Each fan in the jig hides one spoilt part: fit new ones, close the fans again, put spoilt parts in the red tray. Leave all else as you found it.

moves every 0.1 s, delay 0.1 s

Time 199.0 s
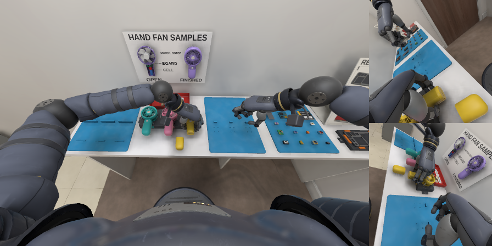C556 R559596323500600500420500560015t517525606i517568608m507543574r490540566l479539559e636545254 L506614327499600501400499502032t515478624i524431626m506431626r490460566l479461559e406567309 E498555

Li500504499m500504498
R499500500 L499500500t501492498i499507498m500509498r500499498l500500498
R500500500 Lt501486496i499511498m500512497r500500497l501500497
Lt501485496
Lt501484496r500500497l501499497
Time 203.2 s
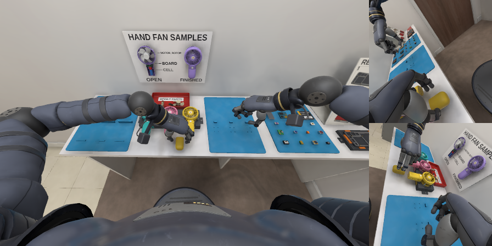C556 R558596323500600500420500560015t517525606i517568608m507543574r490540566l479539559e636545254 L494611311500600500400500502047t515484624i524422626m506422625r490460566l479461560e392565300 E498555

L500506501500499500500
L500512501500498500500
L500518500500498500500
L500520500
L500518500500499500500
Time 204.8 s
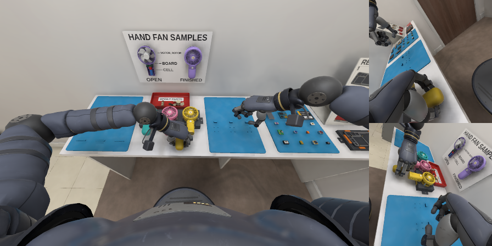C556 R559596323500600500420500560015t517525606i517568608m507543574r490540566l479539559e636545254 L494621311500600500400500499036t515479624i524429626m506428625r490460566l479461560e392571298 E498555

Lt500493499i500504499m500503499
Lt502476494i499511497m500509496r500499498l500500498
Lt504461485i498517494m500515493r500500497
Lt505459483i497520493m499518492l501500497
Lt505458483i497522493m499520492r500500497
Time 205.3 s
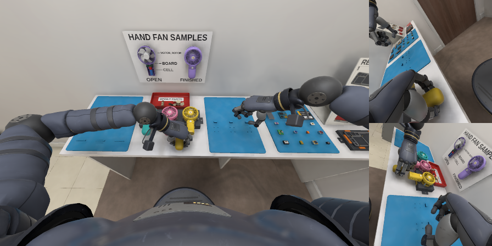C556 R559596323500600500420500560015t517525606i517568608m507543574r490540566l479539559e636545254 L494621311500600500400500499031t515477624i524431625m506430625r490460564l478461558e392571298 E498555

Lt505460483r500500497l501499498
Lr500500497l501500498
Li498523492r500500497l500500498
hold
L500499500t504460483r500499497l500500498
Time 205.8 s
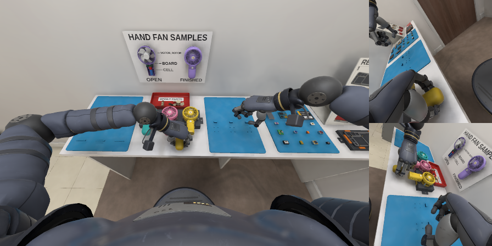C556 R559596323500600500420500560015t517525606i517568608m507543574r490540566l479539559e636545254 L494621311500600500400500499031t515476624i524431626m506430625r490460560l479460554e392571298 E498555

L500492500
L502485500502500500500l500499498
L511486499506501500500e507492509
L519492497511502500500r499499499
L523497497513502500500
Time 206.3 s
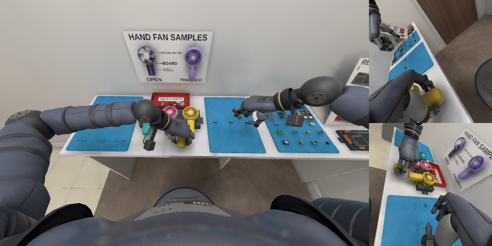C556 R559596323500600500420500560015t517525606i517568608m507543574r490540566l479539559e636545254 L497616311500600506400500500031t515477624i525431626m506430625r491459557l478459552e393569300 E498555

L522500497513501500500r499499499l500499499
L517501498510501500500
L511501499506501500500
L505500499503500500500
hold
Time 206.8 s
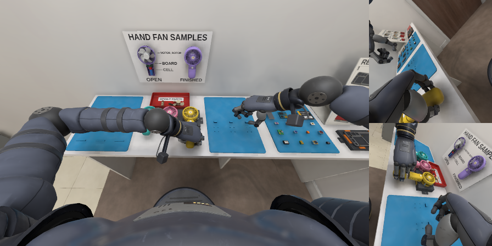C556 R558596323500600500420500560015t517525606i517568608m507543574r490540566l479539559e636545254 L506616311500597524400499502031t515477624i525431626m506430625r490458556l478458551e402571305 E498555

hold
L500500500
hold
L500500502500501500500
L501500504
L501500506500501500500
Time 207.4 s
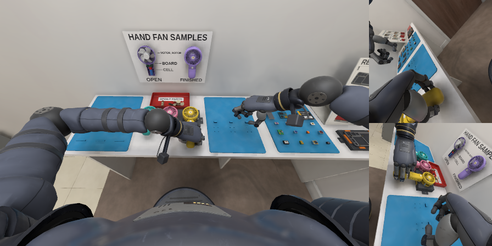C556 R559596323500600500420500560015t517525606i517568608m507543574r490540566l479539559e636545254 L506616312500597524400499503031t515477624i525431626m506430625r490458556l478458551e402571305 E498555

L501500506
L500498504498501500500
L500497503495501500500
L500496504493500500500
L500496504492500500500
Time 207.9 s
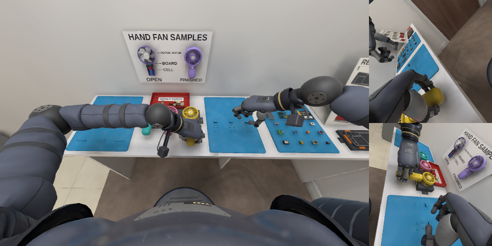C556 R559596323500600500420500560015t517525606i517568608m507543574r490540566l479539559e636545254 L506615314500598519400499504031t515477624i525431626m506430625r490458556l478458551e403570306 E498555

L500496506490500500500
L500497507488500500500
L500498509490500500500
L501499511493500500500
L501499516
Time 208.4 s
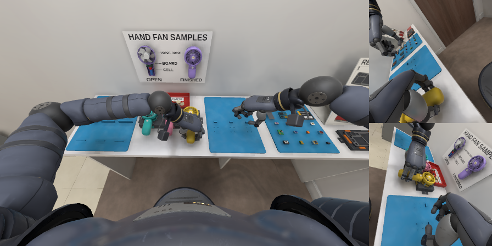C556 R559596323500600500420500560015t517525606i517568608m507543574r490540566l479539559e636545254 L506614317500600502400500504031t516477624i525431626m506431625r490458556l478458551e404568307 E498555

L501500519e503497503
L501502519e503496503
L500503517
L500503510
L500503504
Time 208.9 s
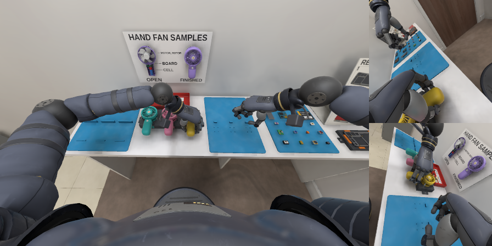C556 R559596323500600500420500560015t517525606i517568608m507543574r490540566l479539559e636545255 L507614325500600500400500504031t517477624i525431625m506431625r490458556l478458551e406567309 E498555

hold
hold
L500503508t503454477i496526490m499521491r500499500
L500504513t503453477m499522491
L500505517t502452476i495527490
L500505520t502453477i495526491m499523490
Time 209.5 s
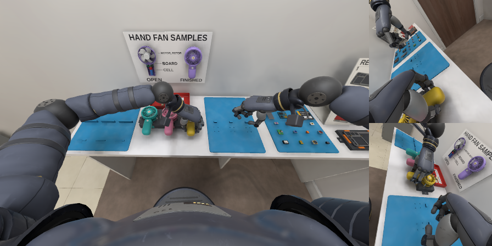C555 R559596323500600501420500560015t517525606i517568608m507543574r490540566l479539559e636545256 L507614327500600499400500505031t520477624i526431625m507432625r490457556l478458551e408567310 E498555

R501502504 L500505519
hold
hold
hold
Rt499495500i499505499 L499504510t498462485i495520494m497517493
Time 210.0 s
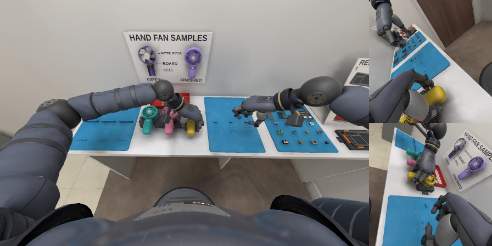C555 R559596323500600501420499560015t517525606i517568608m507543574r490540566l479539559e636545256 L507614329500600498400500506031t524477624i527431626m510432625r490457556l478458551e408568311 E498555

Rt498488504i498513504 L500502505t499486497i498507498m498506498
Rt498484511i498520515 L500501503t500501500i500499500m500499500
Rt499483517i499518517 L500501501t500502500i501498500m500498500
Rt500487514i500511511 L499500500t500503500i501497500m501497500
Rt501493507 L499497500t499503500i500496500m501496500
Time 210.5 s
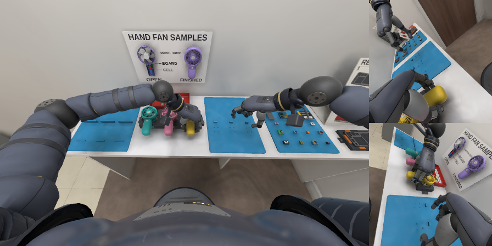C556 R559596323500600500420500560045t515507621i515591624m507543574r490540566l479539559e636545254 L507614327500600500400500504036t524480624i527429626m509430625r490457556l478458551e407567309 E498555

Rt500498502 L500489503t495510500i499490500m499489500r500501502l501502502
Rt500499500 L498481505t494515500i498483500m498482500r500502506l501503503
L490472504t494516500i498483500m497483500r500501505l500501504
Rt499499500 L480466501t496510500r500501503l500501503
L467470492t497504500i499496500r500500502e471482487
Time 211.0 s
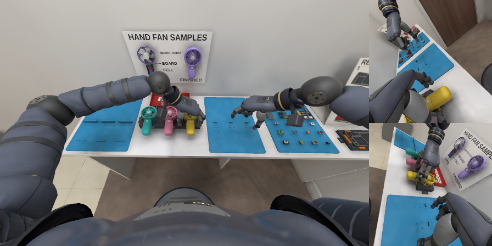C556 R559596323500600500420500560051t515502624i515592626m507543574r490540566l479539559e636545254 L502602329500600500400500504074t517498625i525409626m507409625r490459561l478460555e403562308 E498555

L457479483500499500500m499499500r500500502l501500502
L453484479r500500502l501500502
L454485479t499500500r500500502
L456486480r500500502l500500502
L459487482r500500502
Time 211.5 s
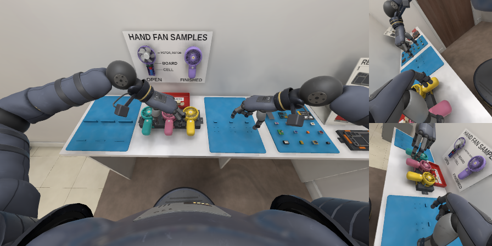C556 R559596323500600500420500560051t515502625i515592626m507543574r490540566l479539559e636545254 L481593320500600501400500503075t515499625i524408626m506409625r490459564l479461557e386557297 E498555

L468490486499499501500l500500502
L479493490r500501501
L490497495
hold
hold
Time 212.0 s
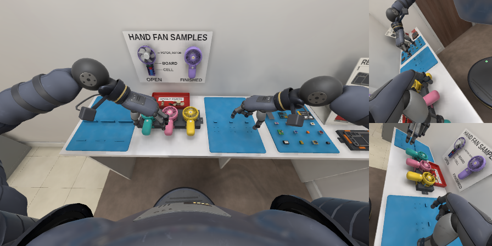C556 R559596323500600500420500560051t515502625i515592626m507543574r490540566l479539559e636545254 L469589315500600500400500502075t515499625i524409626m506409625r490460566l478461560e375554284 E498555

hold
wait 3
R500500499
hold
hold
hold
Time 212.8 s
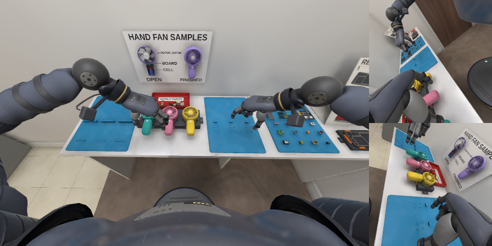C556 R559596323500600500420500560051t515502625i515592626m507543574r490540566l479539559e636545254 L469589315499600500400499502075t515499625i524409626m506409625r490460566l478461560e375554284 E498555

hold
hold
hold
hold
hold
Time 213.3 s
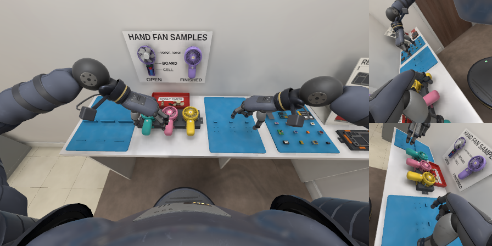C556 R559596323500600500420500560051t515502625i515592626m507543574r490540566l479539559e636545254 L469589315499600500400499502075t515499625i524409626m506409625r490460566l478461560e375554284 E498555

hold
hold
hold
hold
hold
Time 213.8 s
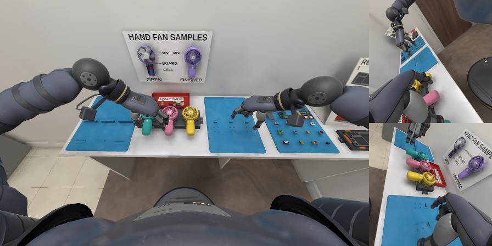C556 R559596323500600500420500560051t515502625i515592626m507543574r490540566l479539559e636545254 L469589315499600500400499502075t515499625i524409626m506409625r490460566l478461560e375554284 E498555

done
